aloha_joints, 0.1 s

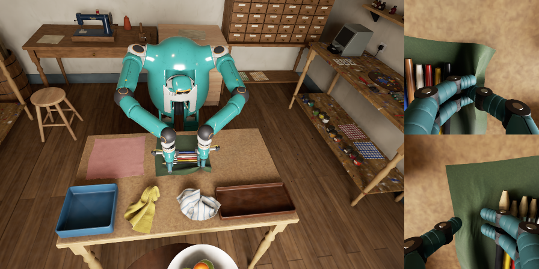R joints 83 29 -77 61 86 -80 -131, 549 -79 30, -2 1 -100, -100 0 2, 24, tips 0 -21 145, 12 20 147, -12 20 147. L joints 82 30 -74 63 -96 82 50, 545 83 36, -2 -1 -100, 100 1 -2, 0, tips 0 0 141, 12 -2 144, -12 -2 144. Torso joints 487. Base. Camera 1316 -81 1000, -71 14 -69, 13 99 7
[1.433, 0.524, -1.294, 1.107, -1.669, 1.430, 0.871, 0.00, 0.000, 0.000, 0.141, 0.012, -0.002, 0.144, -0.012, -0.002, 0.144, 1.456, 0.502, -1.344, 1.062, 1.508, -1.399, -2.293, 0.19, 0.000, -0.021, 0.145, 0.012, 0.020, 0.147, -0.012, 0.020, 0.147, 0.487, 0.000, 0.000, 0.000]

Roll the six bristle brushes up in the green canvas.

[1.433, 0.524, -1.294, 1.107, -1.669, 1.430, 0.871, 0.00, 0.000, -0.011, 0.135, 0.012, 0.008, 0.139, -0.012, 0.007, 0.139, 1.452, 0.496, -1.344, 1.050, 1.506, -1.395, -2.300, 0.24, 0.000, -0.024, 0.146, 0.012, 0.023, 0.147, -0.012, 0.023, 0.147, 0.487, 0.000, 0.000, 0.000]
